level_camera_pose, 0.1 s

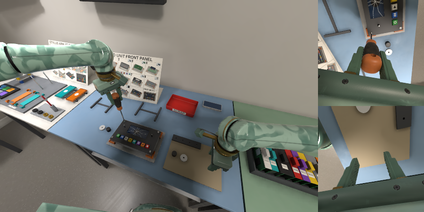R 209 476 157, 0 100 -1, 35 1 94, 52. L -199 364 389, 0 100 0, -70 0 -71, 31. Base. Camera 573, 0 72 69, 100 0 0
R552619289500600499535501594052 L450591347500600500430500429031 B500500500

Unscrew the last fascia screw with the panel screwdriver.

L450589347500600500418500442000
